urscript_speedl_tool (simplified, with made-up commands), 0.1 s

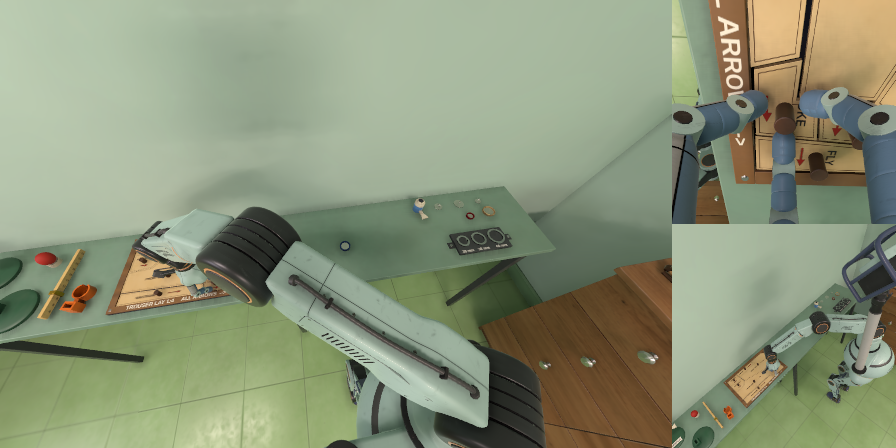R -389 685 257, 1 100 1, 30 -2 95, 27, tips 0 -22 147, 19 11 147, -19 11 147. Base. Camera 713, 0 82 57, 100 0 0

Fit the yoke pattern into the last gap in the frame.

speedl(in_tool([0.000, -0.001, -0.039, 0.11, 0.06, -0.09]), a=5)
rq_move(205)
set_thumb([0.000, 0.000, 0.000])
set_index([0.000, 0.000, 0.000])
set_middle([0.000, 0.000, 0.000])
set_base([0.000, 0.000, 0.00])
